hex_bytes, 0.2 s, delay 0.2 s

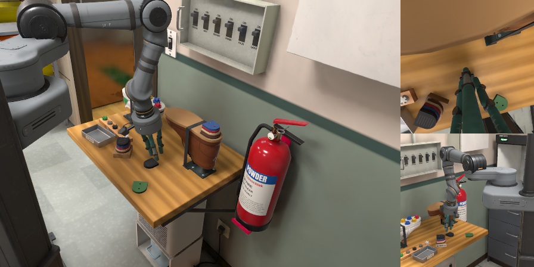R -113 682 896, 18 97 14, 93 -12 -33, 31. Base. Camera 729, 5 54 84, 100 -9 0

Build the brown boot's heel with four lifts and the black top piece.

7957C38408AE7218CF7DD800800800
